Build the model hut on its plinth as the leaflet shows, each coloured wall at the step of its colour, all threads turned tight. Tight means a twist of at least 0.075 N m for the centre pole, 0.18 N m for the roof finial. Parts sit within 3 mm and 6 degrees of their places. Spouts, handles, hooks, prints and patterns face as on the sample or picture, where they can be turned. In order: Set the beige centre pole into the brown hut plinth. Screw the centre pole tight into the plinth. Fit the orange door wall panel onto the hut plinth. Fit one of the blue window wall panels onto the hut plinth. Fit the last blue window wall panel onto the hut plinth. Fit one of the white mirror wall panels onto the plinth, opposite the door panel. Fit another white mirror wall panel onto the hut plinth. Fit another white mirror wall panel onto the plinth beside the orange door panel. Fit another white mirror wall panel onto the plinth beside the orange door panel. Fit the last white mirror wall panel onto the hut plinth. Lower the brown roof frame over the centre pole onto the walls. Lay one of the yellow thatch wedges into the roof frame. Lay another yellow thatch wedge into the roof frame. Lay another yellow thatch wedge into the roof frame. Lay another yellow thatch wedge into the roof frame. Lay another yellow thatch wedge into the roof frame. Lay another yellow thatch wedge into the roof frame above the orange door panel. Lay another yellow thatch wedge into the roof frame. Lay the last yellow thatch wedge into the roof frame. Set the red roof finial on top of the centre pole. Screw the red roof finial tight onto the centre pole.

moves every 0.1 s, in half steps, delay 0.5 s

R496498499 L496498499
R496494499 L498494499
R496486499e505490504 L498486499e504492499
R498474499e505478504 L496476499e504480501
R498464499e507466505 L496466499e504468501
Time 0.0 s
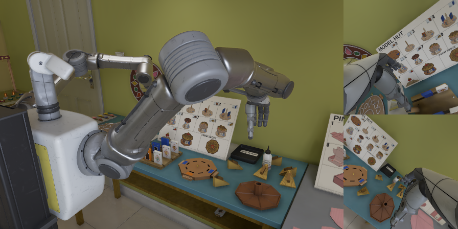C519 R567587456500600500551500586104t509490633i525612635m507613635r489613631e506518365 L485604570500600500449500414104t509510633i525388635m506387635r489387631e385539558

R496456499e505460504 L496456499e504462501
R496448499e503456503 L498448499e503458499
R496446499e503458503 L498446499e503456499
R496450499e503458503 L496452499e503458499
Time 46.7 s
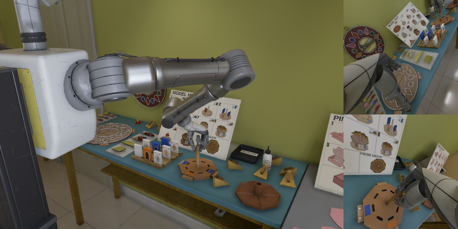C519 R526632513500600500599500515010t516535634i526562636m507560636r489546560e548534451 L374606585501600500409500459104t509510633i525388635m506387635r489387631e289505537

R501500498502444501500t499495500i500508499m500512499r500499506e514484460
R501498498502416501500t500498500m500505500r500499506
R499498496500398500500t500501500i500499500m500499501r500499506e521472425
R499498496500392500500
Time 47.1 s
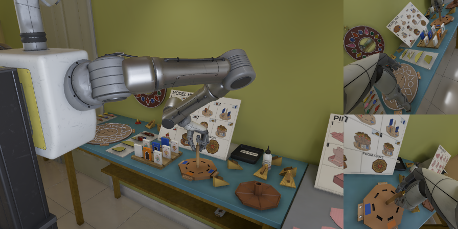C519 R525632513500600500598500520013t516534634i526564636m506562636r489546560e548534450 L374606585501600500409500459104t509510633i525388635m506387635r489387631e289505537

R501498496501392503500r500500503e510470436
R501498496501390503500
R501498496501390503500r500500501
R501500496499392502500
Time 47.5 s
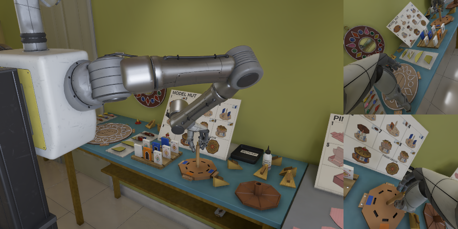C519 R525632513501600500577500564029t515528634i526573635m507574635r489544567e550531442 L373606585501600500409501459104t509510633i525388635m506387635r489387631e289505537

R501498496499392502500
R499498497499392502500
R501496498499392502500
R501496498499392502500
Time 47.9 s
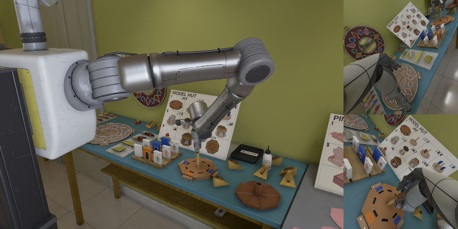C519 R525633513501600500507500600026t515529634i526572635m506572636r489544571e553525429 L374606585500600500409500459104t509510633i525388635m506387635r489387631e289505537

R501498498499392502500
R501498498497394501500
R500498500498394499500
R498498499498392499500
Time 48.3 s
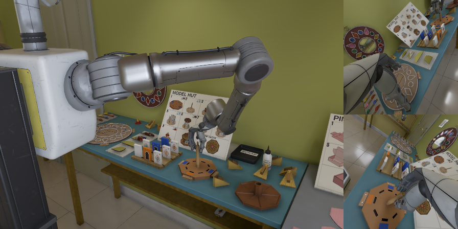C519 R525633513501600500433501574026t515529634i526572635m506572636r489544571e553524431 L374606585500600500409500459104t509510633i525388635m506387635r489387631e289505537

R498496499498392499500
R500496500498392499500
R501498498497392497500e456512575
R501498498497392497500
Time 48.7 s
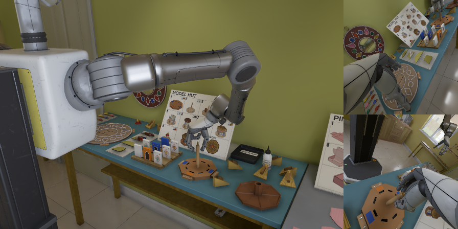C519 R525633512500600501400500504026t515529634i526572635m506572636r489544571e549528446 L374606585500600500409500459104t509510633i525388635m506387635r489387631e289505537

R501498498499392497500
R500496500498392499500
R500498500498392499500
R500498500499392497500e475474529
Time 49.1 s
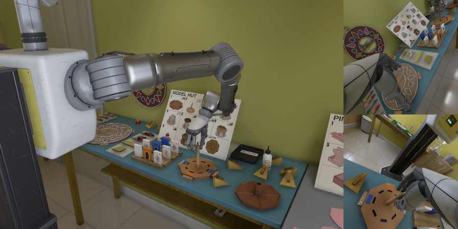C519 R525633512499600501428500431026t515529634i526572635m506572636r489544571e541530464 L374606585500600500409500459104t509510633i525388635m506387635r489387631e289505537

R500496500501406498500
R500498500501428498500
R501498498498454499500
hold
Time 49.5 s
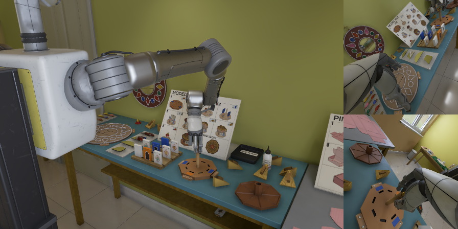C519 R525633512499600501489501401026t515529634i526572635m506572636r489544571e534527475 L374606585501600500409500459104t509510633i525388635m506387635r489387631e289505537

R500498500500496500500
hold
Rm500499500
Rt501504500i500496500m500496500
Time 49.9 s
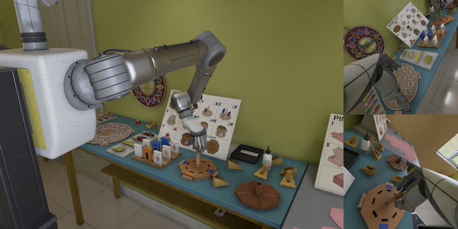C519 R525633512500600500558500419026t515529634i526572635m506572636r489544571e530521479 L373606585501600500409500459104t509510633i525388635m506387635r489387631e289504537

Rt501505500i500495500m500494500
Rt501505500i500495500m500494500
Rt501504500i500495500m500494500
Rt501504500i500495500m500494500
Rt500499500i500494500m500494500
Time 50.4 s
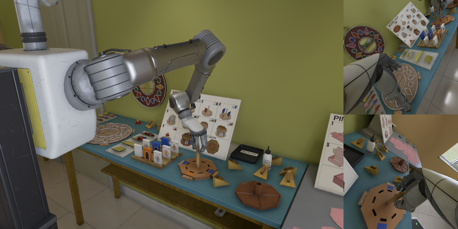C519 R525632513500600500562500421026t515529634i526571635m506571636r489544571e530520479 L374606585501600500409500459104t509510633i525388635m506387635r489387631e289505537

Ri500494500m500494500
Rt500502499i499499499m500499499
Rt501510498i499498499m500498498r500500499
Rt502516496i498496498m500495497r500500497
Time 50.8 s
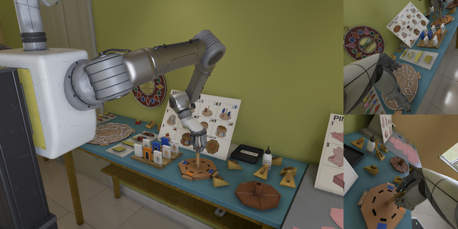C519 R525632513500600500562500421014t516534634i526565636m506564636r489544571e529520479 L373606585501600500409501459104t509510633i525388635m506387635r489387631e289505537

Rt502518494i498493497m500493496
Rt501516495i498492497r500500497
Rt501516495i499491497m499492496r500500497
Rt501515495r500500497
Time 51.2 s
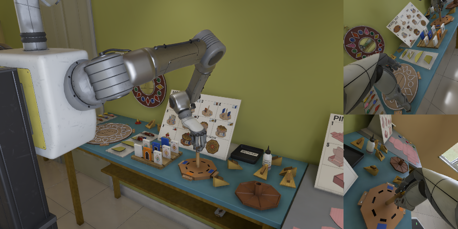C519 R525632512500600500562500421010t516534634i526561636m507560636r489544571e530520479 L374606585501600500409501459104t509510633i525388635m506387635r489387631e289504537

R501500496500514500500t501516495r500500497
R499500496500536500500t501516495m500493497r500501497
R499502496500564500500t501516495r500501497
R501504496502590501500t501516495r500501497
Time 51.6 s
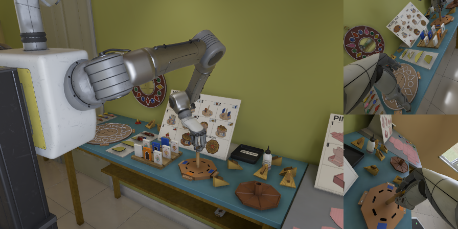C519 R525632513500600500562500421008t516537634i525562635m507560635r489544568e529520479 L373606585501600500409500459104t509510633i525388635m506387635r489387631e289505537

R501504496502604501500t501516495
R501504496500608500500t501516495r500501498
R499504496500608500500t501516495
R500504494502608501500t501516495r499501499e535530451
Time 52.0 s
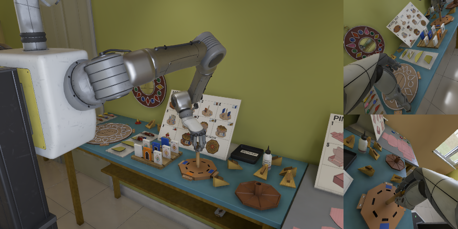C519 R525632512500600500552500414007t516537634i526561635m506559635r489544564e530522479 L373606585501600500409501459104t509510633i525388635m506387635r489387631e289504537

R500504494502608501500t501516495
R500504494502610501500t501516495
R500504494502610501500t501516495
R499504496502610501500t501517495m499494498
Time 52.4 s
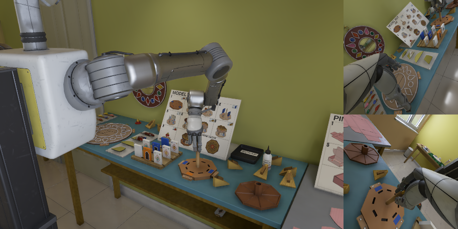C519 R525633513501600499472500404007t516537634i526561635m507559635r489546561e535530474 L373606585501600500409501459104t509510633i525388635m506387635r489387631e289504537

R499504496501610503500t501517495e534494412
R498504495501608503500t501517495
R498504495502608501500t501517494
R498504495502608501500t501517494m500495497
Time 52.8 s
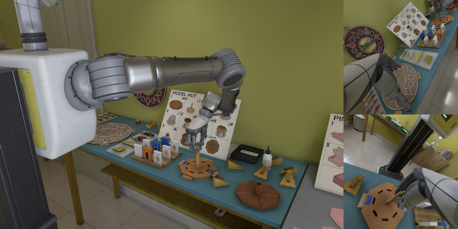C519 R525633513501600500416501445007t516536634i526560635m507559635r488546560e543534461 L373606585501600500409501459104t509510633i525388635m506387635r489387631e289505537

R498504495502610501500t501517494
R497502497503610499500t501517494i498495498
R496502499504610499500t501517495m500492497
R497500501504610501500t501516495i499498499m500490496
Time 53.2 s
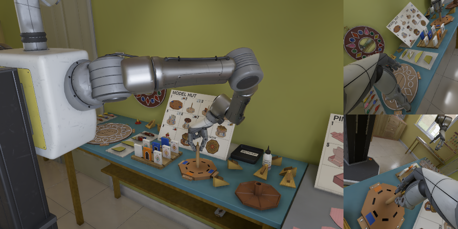C519 R525633513500600499403501523007t516536634i526560635m506558635r488546560e550532442 L374606585501600500409500459104t509510633i525388635m506387635r489387631e289504537

R501500503502610501500t501516495i499500500m500490496e494482528
R504500501501610498500t501517495i500502501m499488495e500522517
R504502495499610497500t501518494m499489495e498550525
R502502494499610497500t501518494
